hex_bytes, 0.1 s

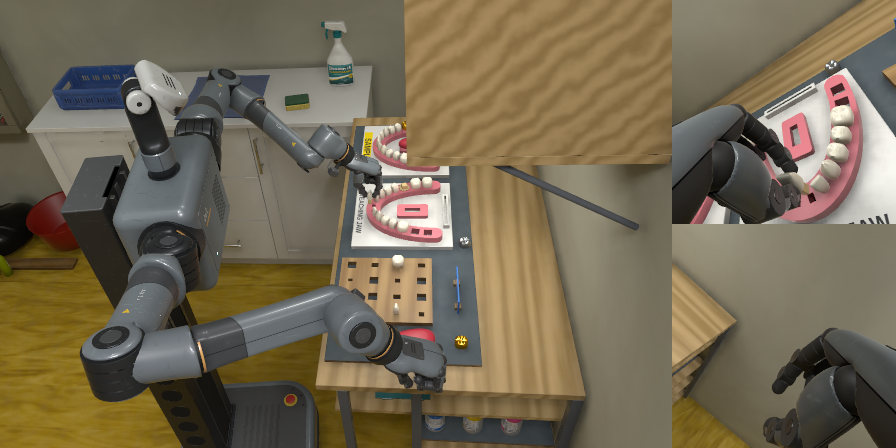R 59 940 581, 0 100 -1, 100 0 1, 13, tips 17 26 123, 25 66 125, 6 44 75, -13 40 67. L -11 1144 1333, 1 100 0, -99 1 -14, 1, tips 16 -34 123, 25 -59 125, 6 -45 64, -13 -42 57. Camera 1270, -7 69 72, 100 9 0

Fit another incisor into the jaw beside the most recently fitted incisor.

800800800800800800DD38008008008008008008008008008008008007897D3879800800800FFF800800800800800800800800800800800800
